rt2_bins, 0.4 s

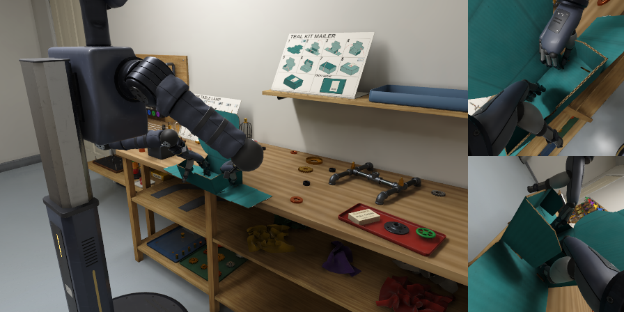R 507 -102 796, 36 17 -92, -1 98 18, 0, tips 18 46 121, 19 60 125, 5 54 122, -13 76 122, -27 77 109. L 417 19 819, 4 5 -100, -97 25 -2, 96, tips 15 13 123, 21 -106 124, 4 -106 125, -13 -107 122, -28 -102 104. Base. Camera -462 -1003 1381, 70 64 -33, 67 -74 -1

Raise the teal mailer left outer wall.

0 127 128 128 127 101 127 255 128 128 128 128 128 128 128 128 128 128 128 128 128 128 128 143 148 128 128 128 128 0 128 128 128 128 128 128 128 128 128 128 128 128 128 128 128 128 128 128
